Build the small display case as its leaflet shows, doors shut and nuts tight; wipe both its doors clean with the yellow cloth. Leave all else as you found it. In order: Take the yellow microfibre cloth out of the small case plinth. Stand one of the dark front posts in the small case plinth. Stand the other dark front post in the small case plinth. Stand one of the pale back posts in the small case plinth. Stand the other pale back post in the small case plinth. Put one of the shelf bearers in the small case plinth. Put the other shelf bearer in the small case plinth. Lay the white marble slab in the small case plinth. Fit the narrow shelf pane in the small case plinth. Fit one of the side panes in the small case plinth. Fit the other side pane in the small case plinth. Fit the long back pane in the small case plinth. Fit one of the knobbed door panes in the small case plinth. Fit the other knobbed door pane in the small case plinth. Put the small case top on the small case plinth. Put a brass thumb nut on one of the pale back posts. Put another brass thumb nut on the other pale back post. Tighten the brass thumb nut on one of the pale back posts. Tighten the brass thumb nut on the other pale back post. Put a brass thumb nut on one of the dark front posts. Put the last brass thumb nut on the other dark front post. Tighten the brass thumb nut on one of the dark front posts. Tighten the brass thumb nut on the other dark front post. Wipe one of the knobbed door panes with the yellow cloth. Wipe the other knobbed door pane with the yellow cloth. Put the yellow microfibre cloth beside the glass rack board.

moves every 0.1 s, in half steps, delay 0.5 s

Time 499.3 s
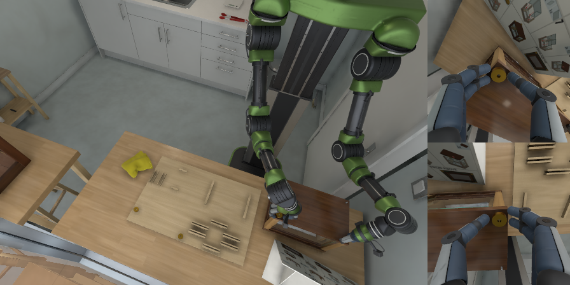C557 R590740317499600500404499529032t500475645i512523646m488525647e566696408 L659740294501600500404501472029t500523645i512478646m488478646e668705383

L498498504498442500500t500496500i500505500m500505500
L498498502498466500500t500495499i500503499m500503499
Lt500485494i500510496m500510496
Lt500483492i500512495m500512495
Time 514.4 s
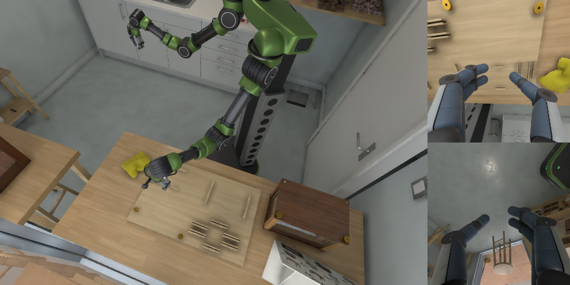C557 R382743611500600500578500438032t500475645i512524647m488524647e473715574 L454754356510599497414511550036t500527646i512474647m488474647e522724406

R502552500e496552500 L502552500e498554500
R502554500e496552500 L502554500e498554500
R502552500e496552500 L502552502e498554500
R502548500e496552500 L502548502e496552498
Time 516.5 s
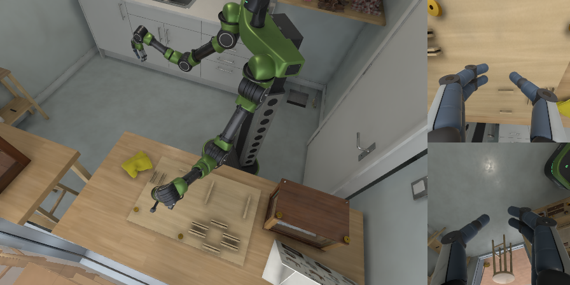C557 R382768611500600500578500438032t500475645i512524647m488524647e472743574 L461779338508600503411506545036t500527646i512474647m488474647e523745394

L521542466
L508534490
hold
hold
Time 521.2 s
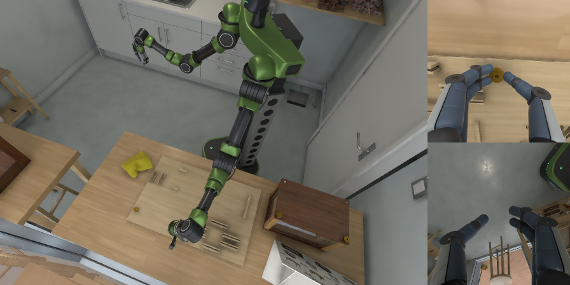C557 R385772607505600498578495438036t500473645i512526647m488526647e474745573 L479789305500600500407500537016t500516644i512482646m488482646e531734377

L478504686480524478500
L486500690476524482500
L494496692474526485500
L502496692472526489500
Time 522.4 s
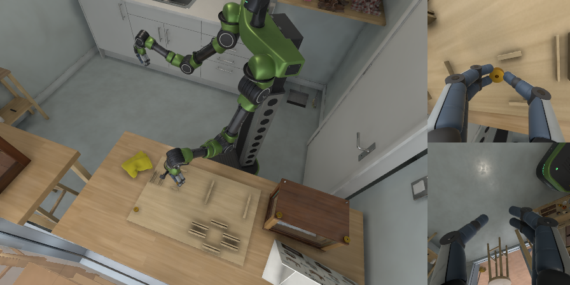C557 R387774606507600497578493438036t500473645i512526647m488526647e475746572 L471786376520593470429535561016t500516644i512482646m488482646e536765427

L623544629504548498500
L638556607506544494500t500492497
L648570581508538490500m500507497
L655580559510532488500t500493498i500506498
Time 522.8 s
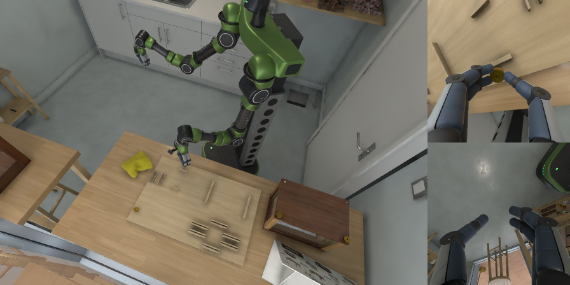C557 R387774606507600497578493438036t500473645i512526647m488526647e475746572 L479787406511590457444541572016t500516645i512483646m488483646e554771443

L659588541510524484500m500507498
L659590529510518484500
L660586523510512484500m500506498
L656580519510508484500
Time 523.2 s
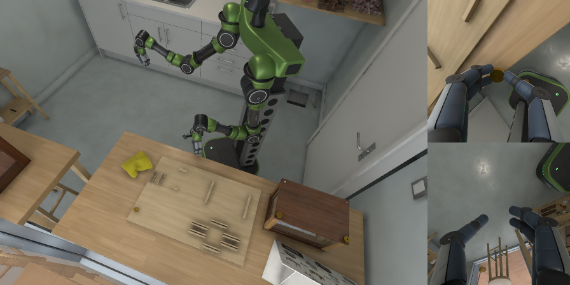C557 R387774606507600497578493438036t500473645i512526647m488526647e475746572 L496793428499590456466541584017t500517645i512483646m488483646e582769448

L636564517508506486500t500493498
L612550512506504490500i500505498
L572530508504502494500
Lm500505498
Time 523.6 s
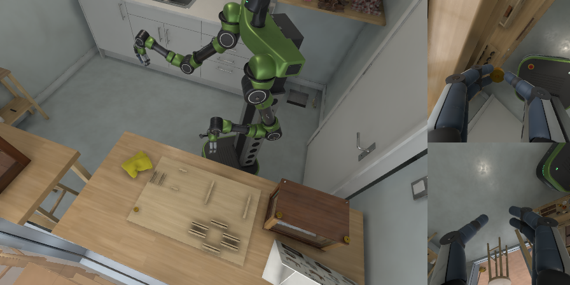C557 R387774606507600497578493438036t500473645i512526647m488526647e475746572 L521806437499592460482539590017t500517645i512483646m488483646e610758449

hold
hold
hold
Lm500506498
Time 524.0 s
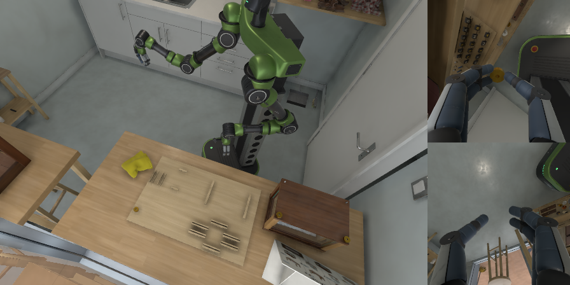C557 R387774606507600497578493438036t500473645i512526647m488526647e475746572 L543818441505593465489535593017t500517645i512483646m488483646e627745452

hold
hold
L502500498
hold
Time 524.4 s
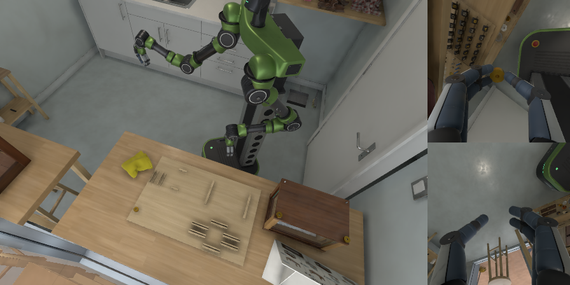C557 R387774606507600497578493438036t500473645i512526647m488526647e475746572 L548820441506594466490535593017t500517645i512483646m488483646e630742454

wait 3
B500500504
L502500498 B501500511
B501500519
B502501526
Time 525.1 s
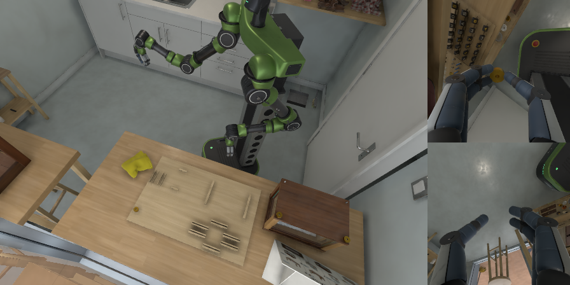C557 R387774606507600497578493438036t500473645i512526647m488526647e475746572 L548820441506594466490535593017t500517645i512483646m488483646e630742454

B502501534
B502501541
B502500548
B503501554
B504501560
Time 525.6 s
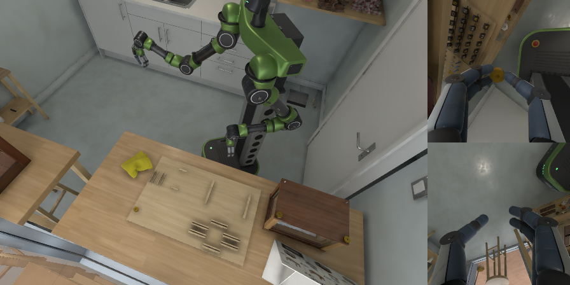C557 R384774601507600497580493440036t500473645i512526647m488526647e473746569 L549820440507594466487535593017t500517645i512483646m488483646e631742456

L502500500 B504501566
B504501571
B504502575
B505502578
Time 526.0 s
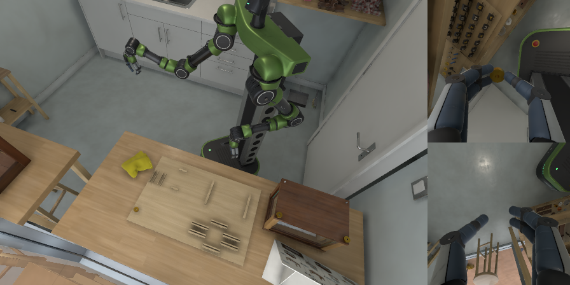C557 R373774578507600498586493450036t500473645i512526647m488526647e465746557 L556820438511594467476535591017t500517645i512483646m488483646e635742464

B505501581
B505501583
B505502585
B505502586
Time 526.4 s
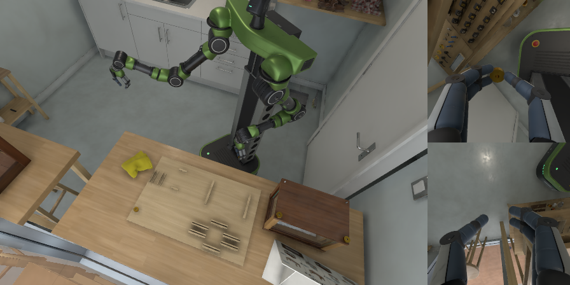C557 R361774538507600499594493467036t500473645i512526647m488526647e455746535 L568820436517594470459535584017t500517645i512483646m488483646e640742476

B504501586
B504501584
B505502583
B505502581
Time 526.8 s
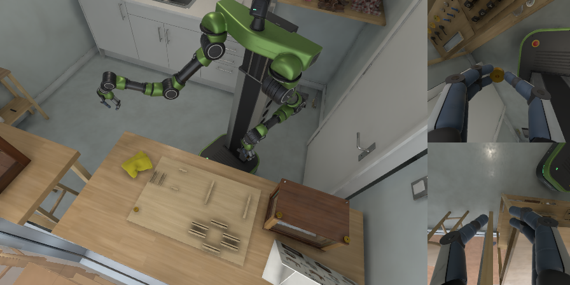C557 R357774487507600501599493491036t500473645i512526647m488526647e449746507 L582820436524594475440535572017t500517645i512483646m488483646e643742492

B505501578
B504501574
B504501569
B504501564
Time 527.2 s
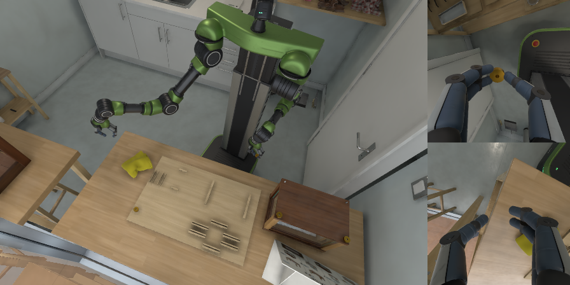C557 R367774433507600503598493516036t500473645i512526647m488526647e451746475 L597820441529594482424535555017t500517645i512483646m488483646e642742511

B504501559
B503501553
B502501547
B502501540
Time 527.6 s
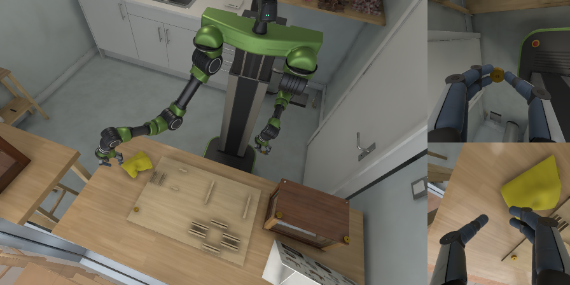C557 R387774387506600505592493538036t500473645i512526647m488526647e459746448 L609820448533594489413535536017t500517645i512483646m488483646e637742526

B502501532
B502500524
B501500517
B500500510
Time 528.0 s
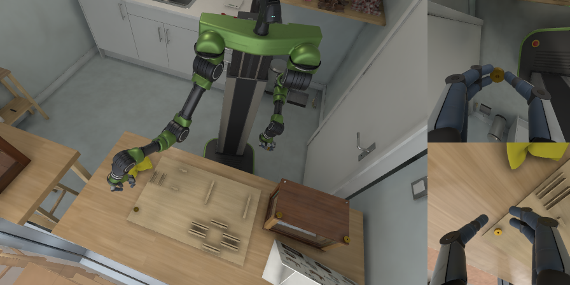C557 R409774356505600506584493554036t500473645i512526647m488526647e469746428 L617820455534594495408535520017t500517645i512483646m488483646e630742537

hold
hold
hold
hold
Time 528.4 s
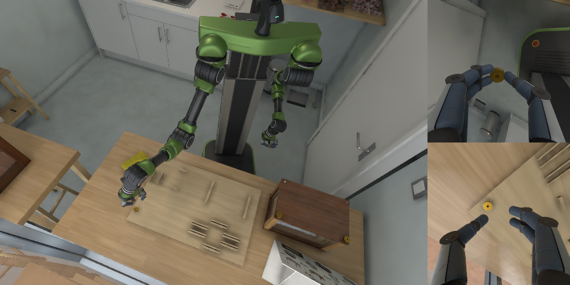C557 R424774341504600506578493562036t500473645i512526647m488526647e477746418 L621820460535594498407535511017t500517645i512483646m488483646e626742542

R488498500498500502500
R474502499496502504500
R456516497492504506500
R448534495490504508500
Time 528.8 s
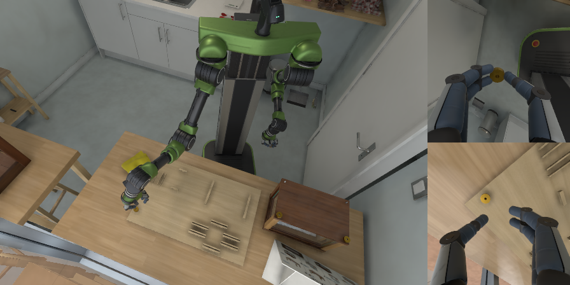C557 R427774338504600506577493563036t500473645i512526647m488526647e478746417 L622820461535594499407535509017t500517645i512483646m488483646e625742544

R460548495490504506500
R478552498494502504500
R492540502
hold
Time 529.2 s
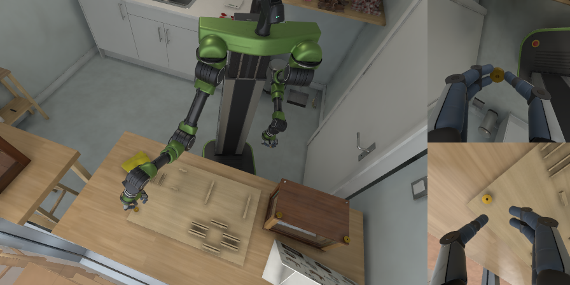C557 R425774338504600505577494563036t500473645i512526647m488526647e477746417 L622820461535594499407535509017t500517645i512483646m488483646e625742543

hold
hold
R502498502
hold
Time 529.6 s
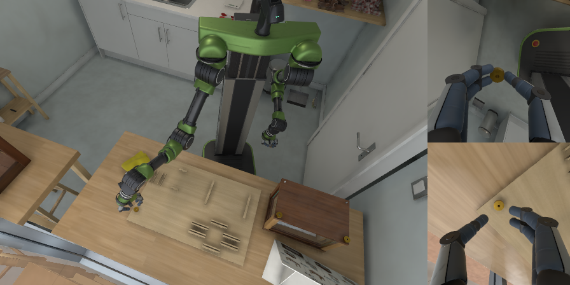C557 R418781337501600501579499562036t500473645i512526647m488526647e476746418 L621820461535594499407535509017t500517645i512483646m488483646e625742543

hold
hold
R502496500
hold
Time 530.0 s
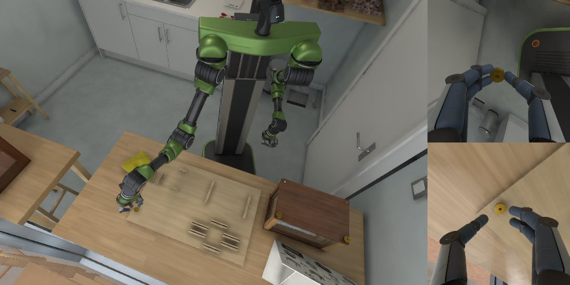C557 R418784337500600500579500562036t500473645i512526647m488526647e476747419 L621820461535594499407535509017t500517645i512483646m488483646e625742543

hold
R502496502
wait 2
R502506502
R504514502
R504526504
R504532504
R504538504
R502540502
R502536502
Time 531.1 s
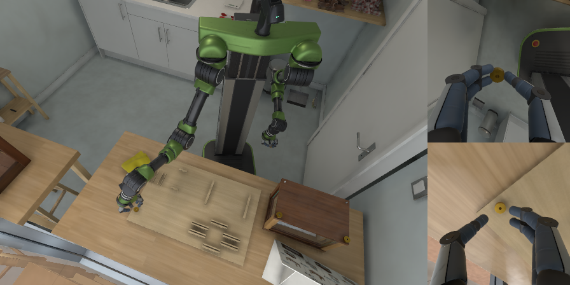C557 R418784336500600500579500562036t500473645i512526647m488526647e476747419 L621820461535594499407535509017t500517645i512483646m488483646e625742543

R502528502
R502516502
hold
hold
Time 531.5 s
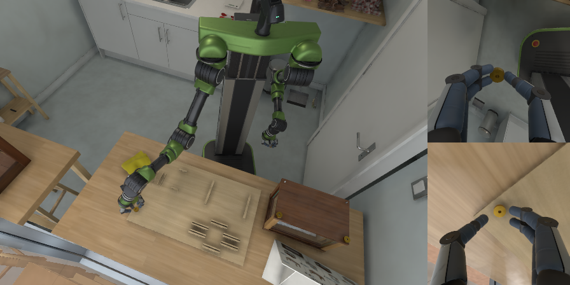C557 R418789337500600500579500562036t500473645i512526647m488526647e477748420 L621820461535594499407535509017t500517645i512483646m488483646e625742543

Rt500504500i500496500m500495500
Rt500510500i500495500m500494500
Rt500505500i500495500m500494500
Rt500505500i500495500m500494500
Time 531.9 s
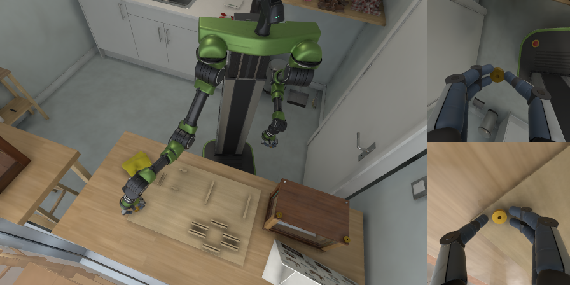C557 R418794337500600500579500562036t500473645i512526647m488526647e477748420 L621820461535594499407535509017t500517645i512483646m488483646e625742543

Rt500503500i500495500m500495500 Lt500492497m500505499
Rt500503499i500498499m500497499
Rt500509497i500494498m500493498
Rt500512495i500492497m500491496
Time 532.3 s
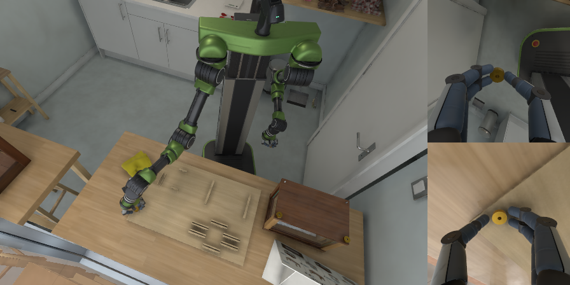C557 R418795337500600500579500562029t500477645i512523647m488523647e477748420 L622820461535594499407535509017t500517645i512483646m488483646e625742543

Rt500511496
Ri500492498m500490497 Li500507498m500507498
Rm500490497
Rt500510496i500491497
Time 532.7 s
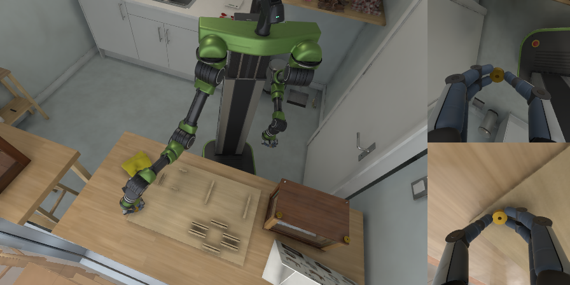C557 R418795337500600500579500562020t500481645i512518647m488518647e477748420 L621820461535594499407535509017t500517645i512483646m488482646e625742543

Rt500510497
hold
hold
R502484502t500507498i500495499m500493498 L505500476498496496500
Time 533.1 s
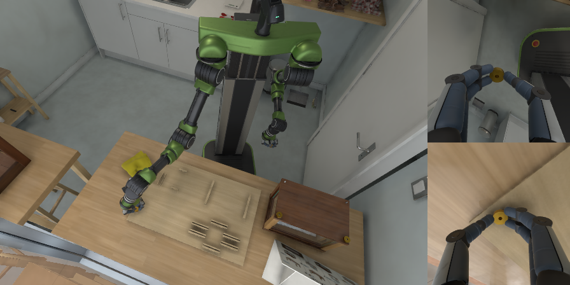C557 R418795337500600500579500562017t500484644i512517646m488517646e477748420 L621820461535594499407535509017t500516645i512482646m488482647e625742543

R502468502 L509500448496492494500
R502446502t500506498m500494498 L514500410494486488500
R508436500500498500500i500495498 L516496384492480486500
R532446495502494498500t500505498 L517490360492474482500
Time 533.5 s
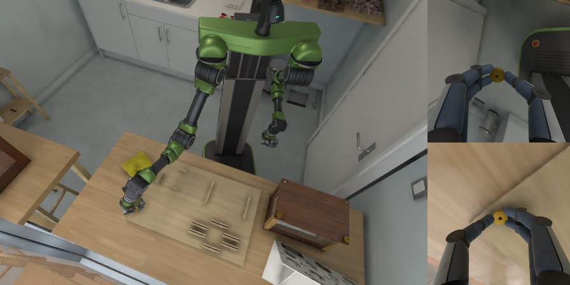C557 R418795337500600500579500562017t500483645i512517646m488517646e477748420 L621820461535594499407535509017t500516645i512483646m488482647e625742543

R560464489506490494500i500496498m500495498 L517480346492470480500
R594484486510486492500 L515472346492468478500
R618494482512480490500t500506498 L513466354492468480500
R644500481514476490500t500507498i500495499m500494498 L509466378492470482500
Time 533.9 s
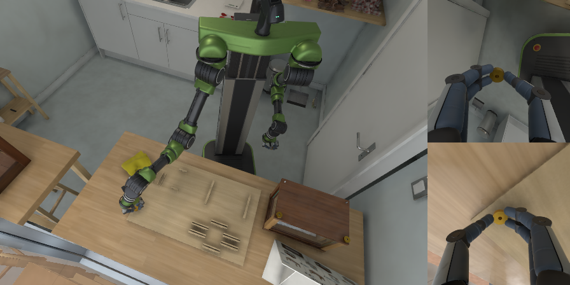C557 R418791337500600500579500562017t500483645i512517647m488517647e477748420 L623820454538593499408538505017t500516645i512483646m488482647e625747538

R662502481516472490500t500508498m500493498 L506468404492476486500
R674502486518468492500t500509497i500493498m500492497 L503476440494484490500
R674500490516468494500m500491497
R652498495514470496500t500510496i500492497
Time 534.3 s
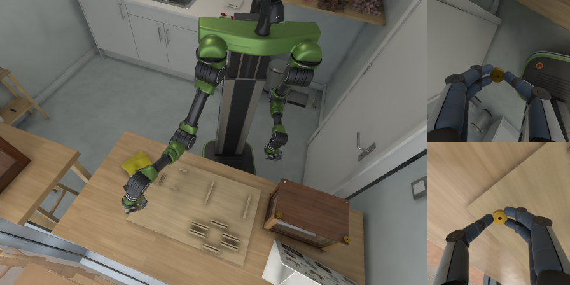C557 R426784335502600502576497565017t500483645i512517646m488517646e479748419 L626818431547588502413547490017t500516645i512483646m488482647e625761517

R622496499510476496500
R578498502t500509497
R540496501504492498500
Rt500505498i500495498m500494498
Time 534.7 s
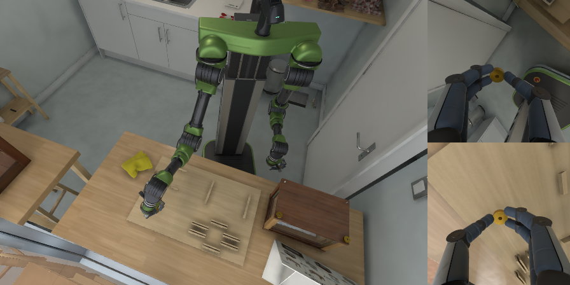C557 R450785332506599512565487575017t500483645i512517646m488517646e489750417 L627813413554584507420554476017t500516645i512483646m488482647e623768499

hold
hold
Rt500507498
R500496502t500508498m500493498 L500496502
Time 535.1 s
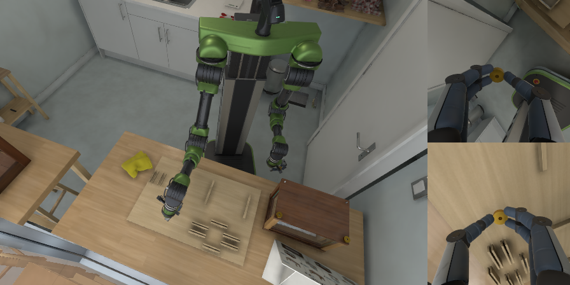C557 R472785332505598519554481582017t500484645i512517646m488517646e497752417 L628812412555583507421555474017t500516645i512483646m488482647e623769497

R500488502e500490500 L500490500e498492496
R500478502i500494498e500478500 L500478500e498480496
R500462502e500462500 L500464500e498464498
R502450502t500506498i500495499e500452498 L500452502e498452498
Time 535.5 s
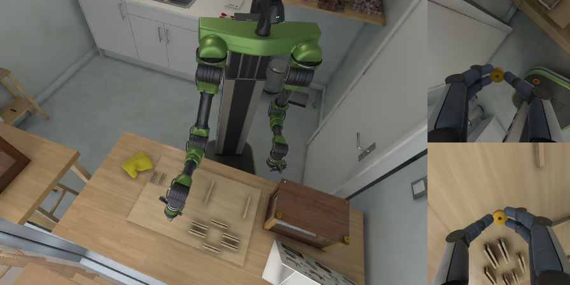C557 R473785332505598520552480583017t500483645i512517646m488517646e498752417 L628812412555583507420555475017t500516645i512483646m488482647e623769497

R502438502e500444498 L500440502e498448498
R502434502i500496499m500494498e500442496 L500434502e498446496
R500434502e498442496 L502434502e498446496
R500438502t500505498m500495498e500442498 L502438502e498446496
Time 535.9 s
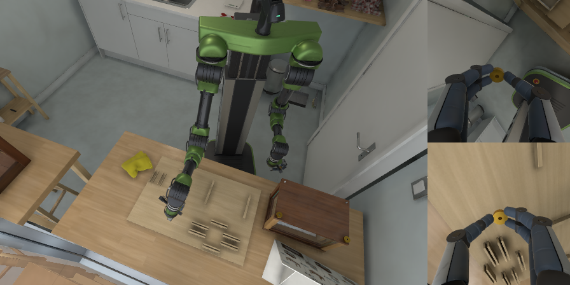C557 R473783332505598520552480583017t500483645i512517646m488517646e497750416 L627810412555583507420555474017t500516645i512483646m488482647e623767497

R500440502e500442498 L502440502e498446498
R500444502e500444498 L500444502e500444498
R502442502e500444498 L500444502e500444498
R502446502e500444500 L500448502e500444498
